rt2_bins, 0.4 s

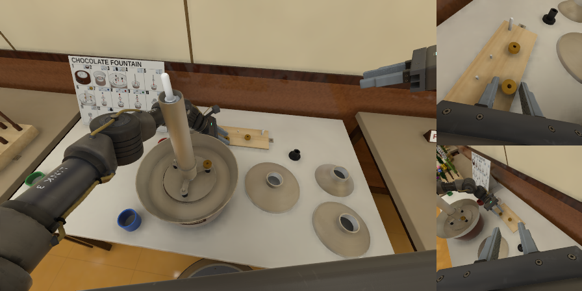R 494 -408 390, 54 61 -58, 75 -66 0, 33. L 648 -90 29, 0 -73 -69, -100 0 0, 39. Base. Camera 126 -7 640, 62 -6 -78, -9 -100 0

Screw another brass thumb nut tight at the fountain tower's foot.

0 128 128 128 128 128 128 178 128 128 127 128 128 128 164 128 128 128
